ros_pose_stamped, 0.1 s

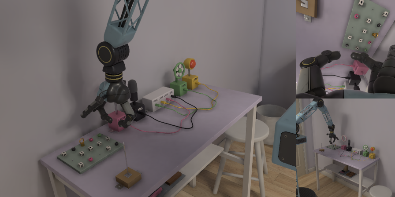R 789 58 120, 11 4 -99, 97 21 12, 27, tips 0 -26 158, 30 125 157, 0 24 160, -30 124 157. Camera 45 647 625, 63 -66 -40, -75 -66 -9
pose: {position: {x: 0.7893, y: 0.0576, z: 0.1197}, orientation: {x: 0.625, y: 0.778, z: 0.049, w: 0.033}}
gripper: {position: 0.0274}
thumb: {thumb_x: 0.0000, thumb_y: -0.0263, thumb_z: 0.1581}
index: {index_x: 0.0303, index_y: 0.1249, index_z: 0.1567}
middle: {middle_x: 0.0000, middle_y: 0.0244, middle_z: 0.1601}
ring: {ring_x: -0.0303, ring_y: 0.1242, ring_z: 0.1570}

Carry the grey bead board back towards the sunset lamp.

pose: {position: {x: 0.8289, y: 0.1034, z: 0.1184}, orientation: {x: 0.671, y: 0.740, z: 0.028, w: 0.024}}
gripper: {position: 0.0275}
thumb: {thumb_x: 0.0000, thumb_y: -0.0269, thumb_z: 0.1576}
index: {index_x: 0.0303, index_y: 0.1253, index_z: 0.1561}
middle: {middle_x: 0.0000, middle_y: 0.0243, middle_z: 0.1600}
ring: {ring_x: -0.0303, ring_y: 0.1243, ring_z: 0.1569}
